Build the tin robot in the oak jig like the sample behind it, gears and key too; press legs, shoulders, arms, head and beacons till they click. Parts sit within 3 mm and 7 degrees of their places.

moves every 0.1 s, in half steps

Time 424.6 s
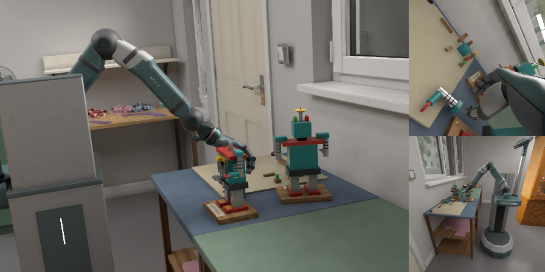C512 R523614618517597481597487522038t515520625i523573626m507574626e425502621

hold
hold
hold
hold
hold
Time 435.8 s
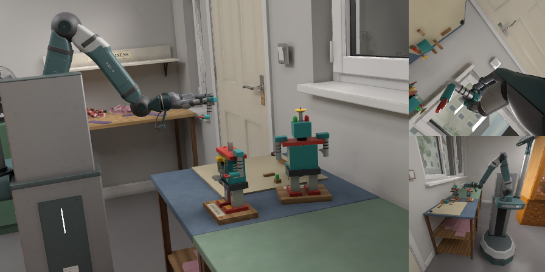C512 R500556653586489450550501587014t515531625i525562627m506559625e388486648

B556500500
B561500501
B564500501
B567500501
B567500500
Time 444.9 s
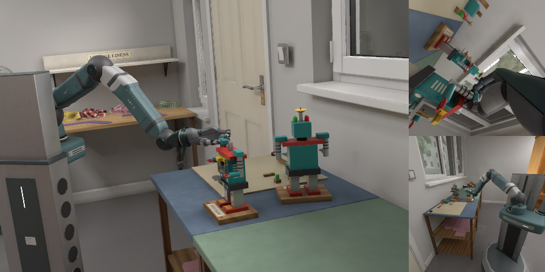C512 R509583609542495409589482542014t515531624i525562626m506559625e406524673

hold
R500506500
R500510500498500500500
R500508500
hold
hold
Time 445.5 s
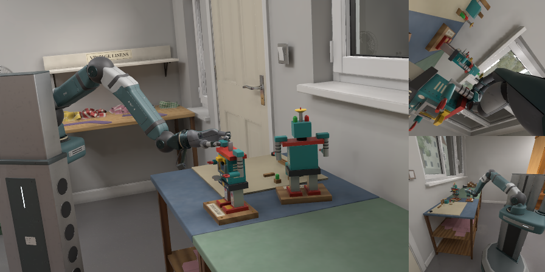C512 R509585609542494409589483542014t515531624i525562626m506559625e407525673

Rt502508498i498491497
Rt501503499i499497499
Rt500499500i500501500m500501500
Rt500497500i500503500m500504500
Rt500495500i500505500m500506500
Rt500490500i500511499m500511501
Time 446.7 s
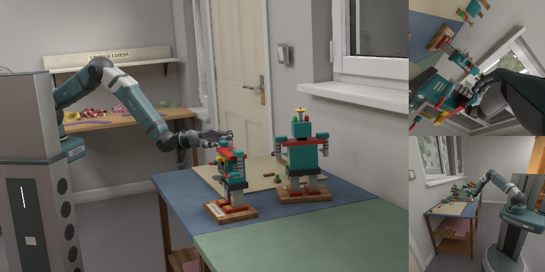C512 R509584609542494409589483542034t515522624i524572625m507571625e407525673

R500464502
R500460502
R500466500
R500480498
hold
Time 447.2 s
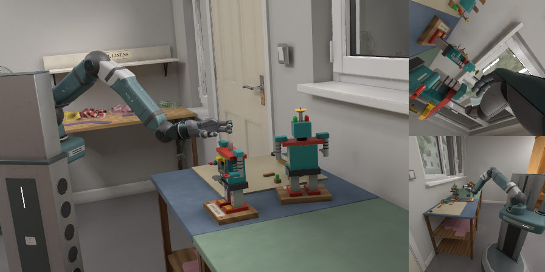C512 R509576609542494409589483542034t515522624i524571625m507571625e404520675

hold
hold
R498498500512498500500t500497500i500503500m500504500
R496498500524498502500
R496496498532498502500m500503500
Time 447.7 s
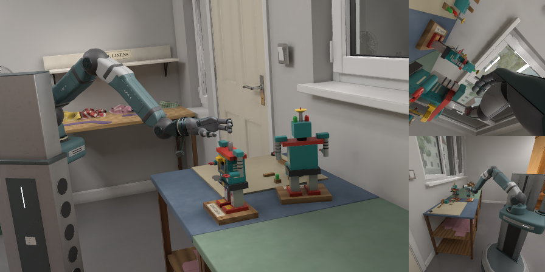C512 R509576609543505410589478541039t515520624i524574625m507574626e403518675

R496496496536500502500
R496496496536500504500
R496496498538502504500
R496496498538504502500
R496496496536504502500
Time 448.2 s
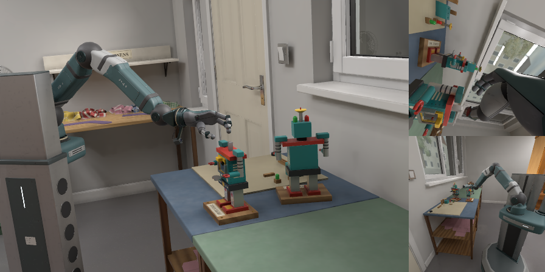C512 R507576608541536416590468530040t515520624i524574625m507575626e398512676

R498494496536506502500
R498496496536506502500
R498496496536508502500
R498496496536510502500
R498498494536510504500
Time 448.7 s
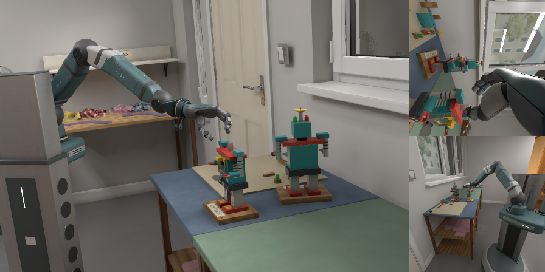C512 R507577607534563431592462511040t515520624i524574625m507575626e395509677

R498498494536512504500
R498498494536512502500
R498498496534514502500
R498498496534514502500
R498498494532516502500
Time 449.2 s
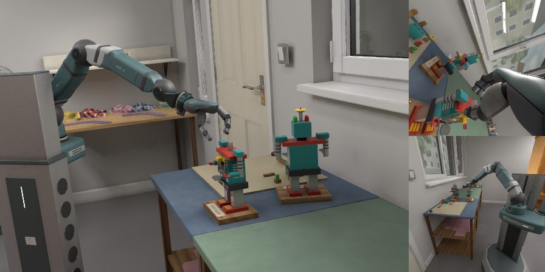C512 R506577607525584452592464487040t515520624i524574625m507575626e395509676

R498498494532516502500
R498500494532518504500
R498500494532518504500
R498500492530520504500
R496500492530520504500
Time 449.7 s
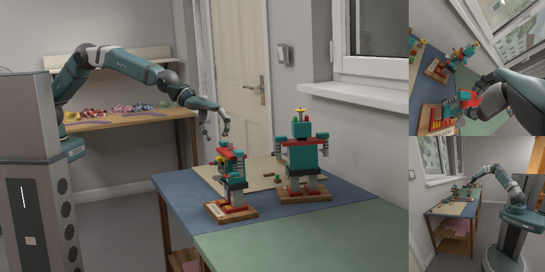C512 R505578606516596476589475461040t515519624i524574625m507575626e397512673

R496500494530520504500
R498502496526520502500
R498504496520516502500
R498516496512510502500
R500524496
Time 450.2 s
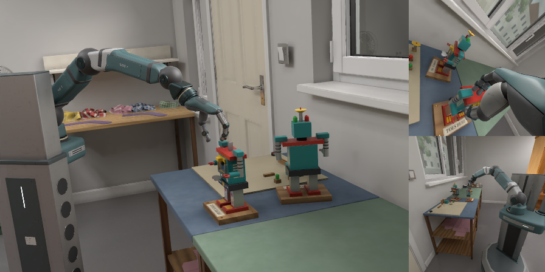C512 R504580605512599492583486446040t515519624i524574625m507575626e399517670

R500526498502502500500
R498524500
R496528498
R496532498i499498500
R496532498
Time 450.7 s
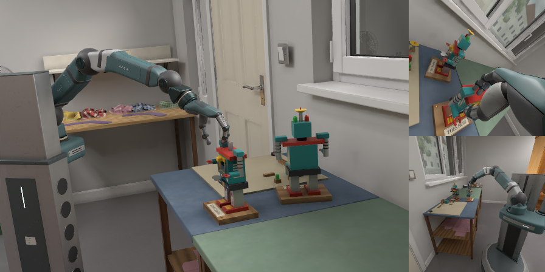C512 R504582605515599491582483445041t515519624i524576625m507575626e399517670

hold
R498524496i499497501
R498518496502498508500i499496501
R498510496
R498504498
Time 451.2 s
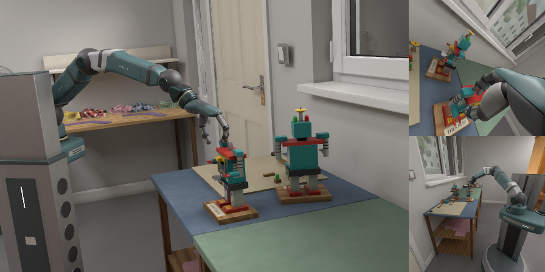C512 R504581605514599491582484445040t515519624i524575626m507575626e399517670

R500502498
R500496498i500497500
R498488500i500498499
R498476500
R498468500i500502500
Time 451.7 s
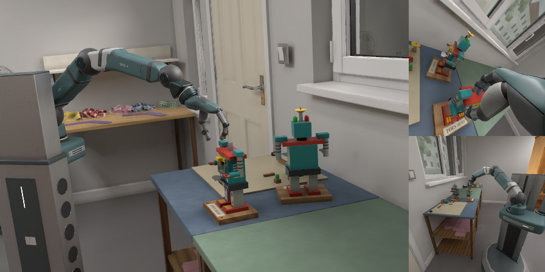C512 R504578605512599492583486445039t515519624i523572625m507575626e399517670

R500470500
R500482500
hold
hold
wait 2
R500504500
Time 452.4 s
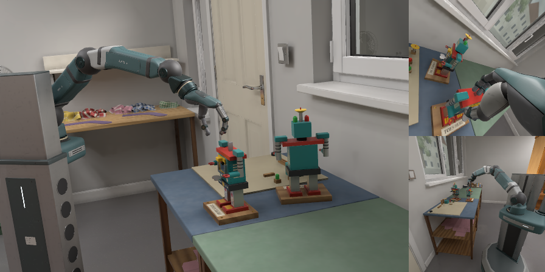C512 R504574605512599492583486445040t515519624i523574626m507575626e399516670

R500522498
R502540498
R500540498
R498532498
R498526498
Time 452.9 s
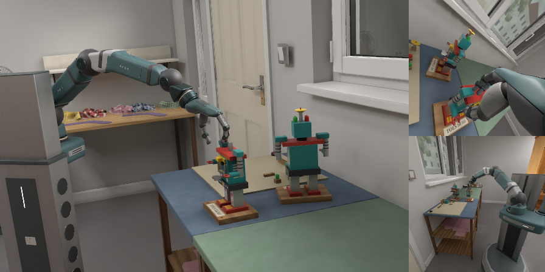C512 R504581605513599491582485445041t515519624i524575626m507575626e399517670

R498532498502502502500
R496538496i500499500
R496542496
R496542496i500498500
hold
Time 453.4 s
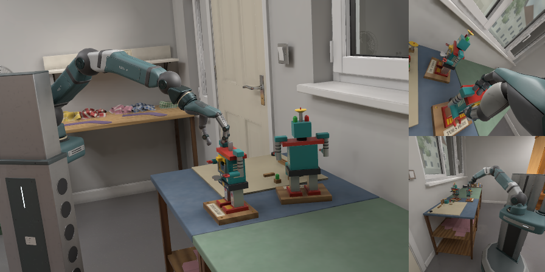C512 R504582605516598491581482445041t515519624i524576625m507575626e399517670

R498534496i500497501
R498526496i500497501
R498518496i500497501
R498510496
R498506498
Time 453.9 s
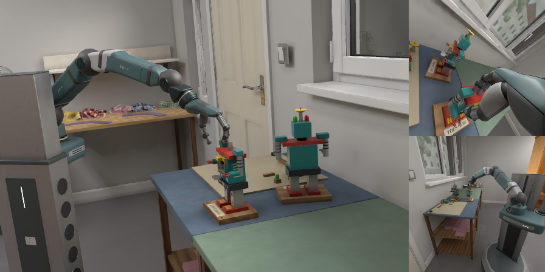C512 R504581605514599492582484445040t515519624i524574625m507575626e399517670

R498502498
R498492498
R500480498i499499500
R500470498
R498470500i500501500
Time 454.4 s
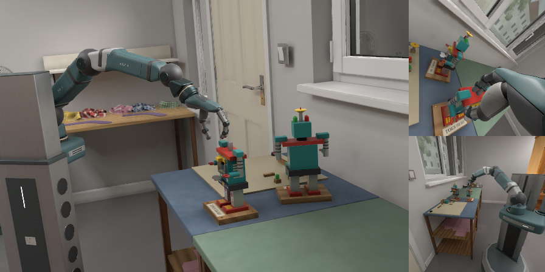C512 R504577605512599493582486445039t515519624i523573626m507575626e399517670

R498482500
R500494500
Ri500501500
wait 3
R500504500
R502518500
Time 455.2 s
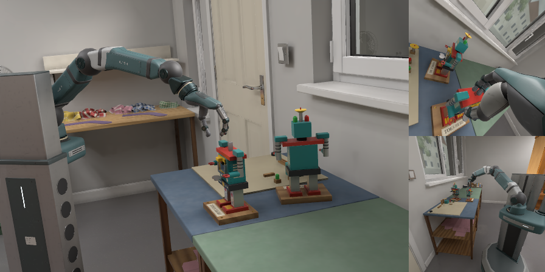C512 R504575605512599493582486445040t515519624i524574626m507575626e399517670

R502534500498498500500
R500538500
R498530498500500500500
R498522498
R498530498
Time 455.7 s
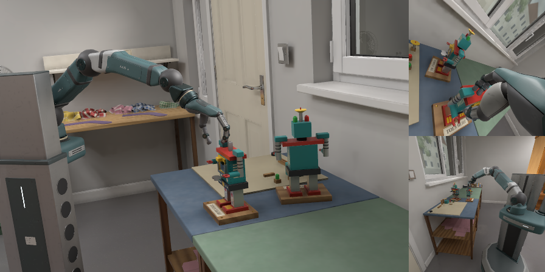C512 R504581605513599491582485445041t515519624i524576626m507575626e400518670

R498536496i500498500
R496540496
R496546496i500497500
R494550494504500508500i499497500
hold
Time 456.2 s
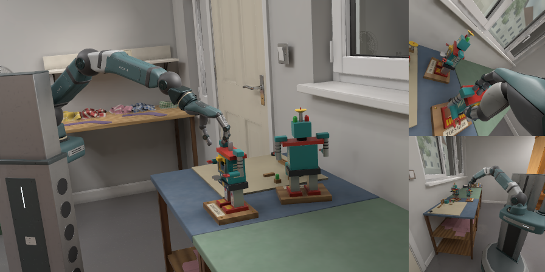C512 R505582605516598490581481445041t515519624i524576624m507575626e399517670

Ri499496501
R496540494
R498530494i499495502
R498522496
R498514496
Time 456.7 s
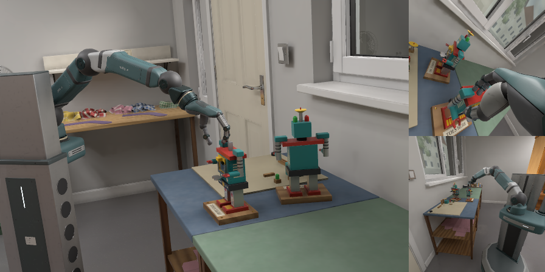C512 R505582605515598491582482445040t515519624i523574626m507575626e399517670

R498510496i500496500
R498504496i500497500
R496494498
R496482498
R498472498i500500499
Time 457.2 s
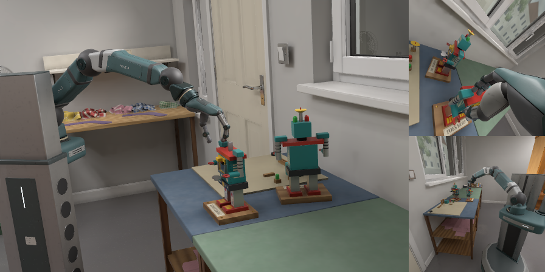C512 R505579605512599492582486445039t515519624i523571626m507575626e399518670

R498470498i500503499
R500482498
R500494500
hold
hold
R498518506
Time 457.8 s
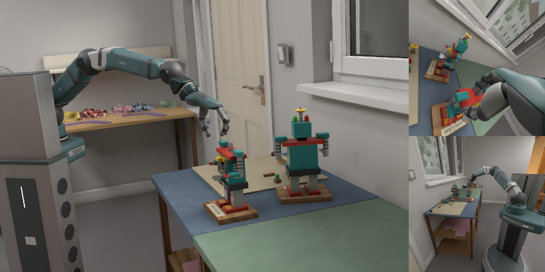C512 R504575605512599492582486445040t515519624i523574625m507575626e399517670

R496536510500498500500
R496536508
R498528502500500500500
R498524500
R496530500
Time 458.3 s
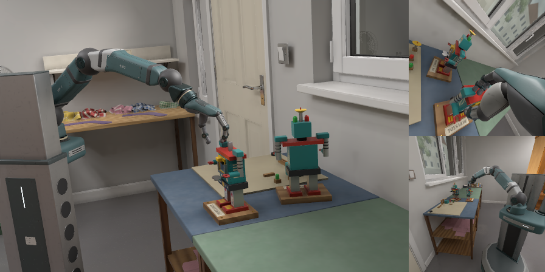C512 R504581606513599492583484446040t515519624i523574625m507575625e399517670

R496536498
R496542496i500500501
hold
R498540496
Ri500500501
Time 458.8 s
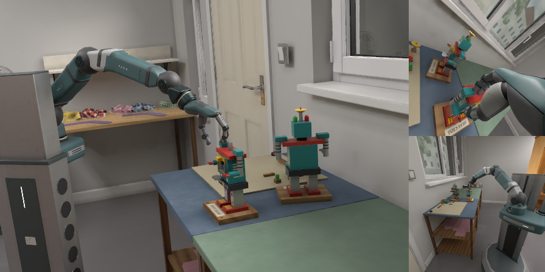C512 R504582606515598490582482446040t515519624i524574625m507575624e399516671

hold
Rm499500502
hold
hold
R498532494i501501501
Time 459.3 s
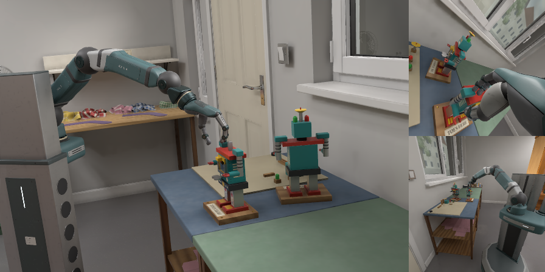C512 R504582606516598490582481446040t515519624i523574625m507574625e399516671

R498524496
R500516496i501502501
R500508498
R500504498
R500498500
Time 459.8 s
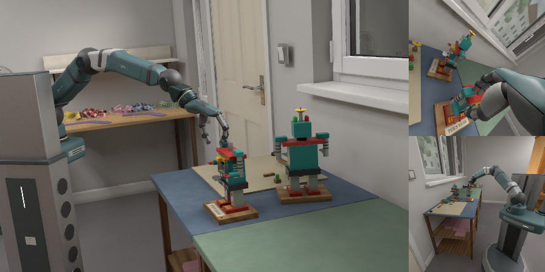C512 R504581606513599492583485446040t515519624i524575626m506574626e399516671

R500488500
R500476500i500499499
R500468500m500500499
R500470500i499499499
R500482500
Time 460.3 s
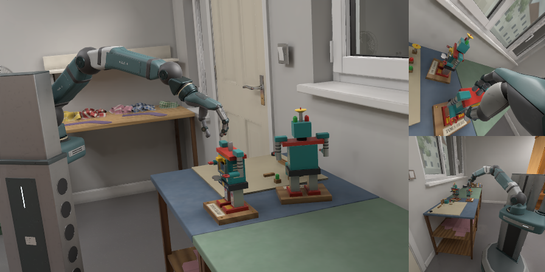C512 R504575606512599492583486446040t515519624i524574625m506574626e399516671

hold
hold
hold
R490504532500496500500t500496500i500504500m501504500
R481508566500492500500
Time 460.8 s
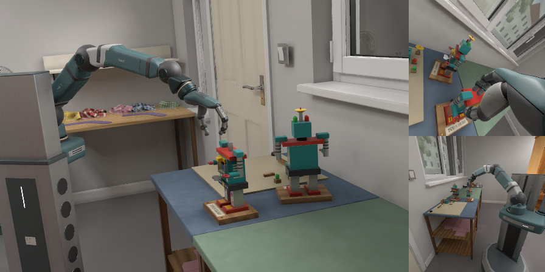C512 R503575611512599493584486447043t515518624i523576625m506576625e397514672

R475508590500490502500
R473512598502488502500m500501500
R473514604502488502500
R473512606502488502500
R473512606502486502500
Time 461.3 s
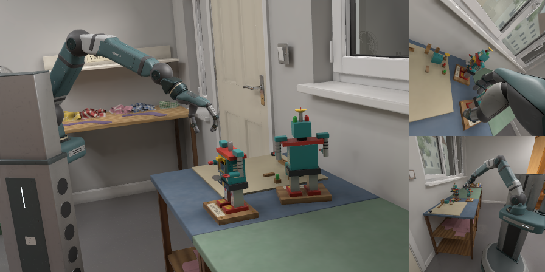C512 R495578638512599494589487457048t515516624i523578625m507578625e388500685

R473512606500486502500
R473512606502484502500
R473512606502484502500
R473514606502484502500
R473514608502484502500
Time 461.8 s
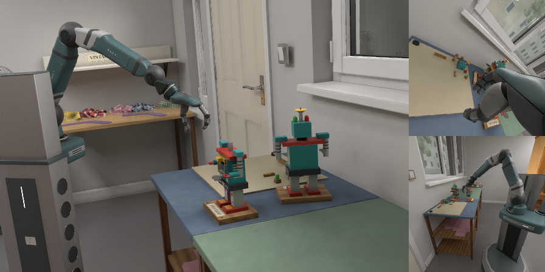C512 R487582666511599496595488470048t515516624i523578625m507578625e379492695

R471514608502482502500
R471514606500482502500
R469514606500480502500
R469514606502480502500
R467514606502480502500
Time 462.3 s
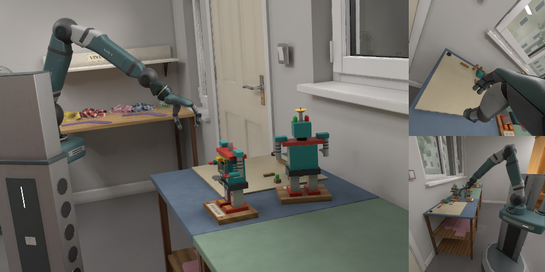C512 R479586694511599498599489488048t515516624i523578625m507578625e372488704

R465516606502480504500
R463516606502480502500
R463516604502478502500
R461518604500478502500
R461518604500476502500
